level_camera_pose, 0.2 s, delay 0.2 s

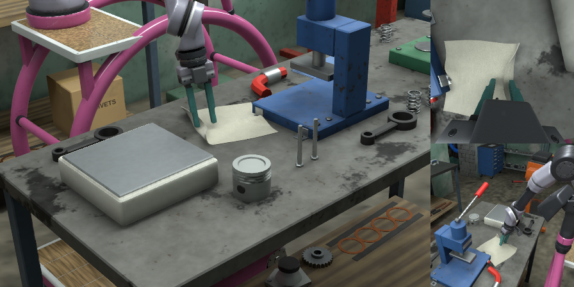R -50 734 1541, 14 98 -16, -94 9 -32, 30. Camera 756, -2 46 89, 100 3 0
R487683635514598484406509468030

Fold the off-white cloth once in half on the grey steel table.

R486684635508597475405500470030
